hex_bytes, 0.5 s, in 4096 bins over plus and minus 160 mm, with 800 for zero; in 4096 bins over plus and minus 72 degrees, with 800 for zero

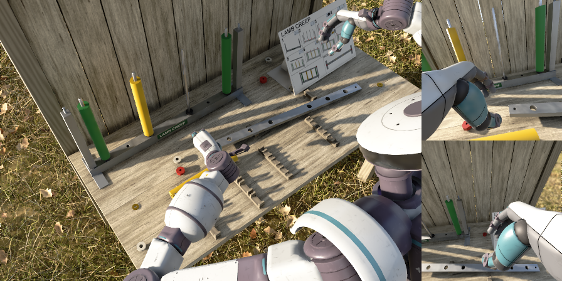R 376 892 1082, -46 89 -8, -18 0 98, 50, tips 22 23 153, 33 94 155, 9 93 155. L -45 1186 870, 7 88 48, 67 31 -67, 52, tips 21 -21 153, 34 -94 155, 9 -94 154. Base. Camera 1326, -3 80 60, 100 4 0

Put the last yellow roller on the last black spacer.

8008008008008008009388008008008008008008008008004EFAA77FB7CF61D8D6901800800800800800800800800800800800800
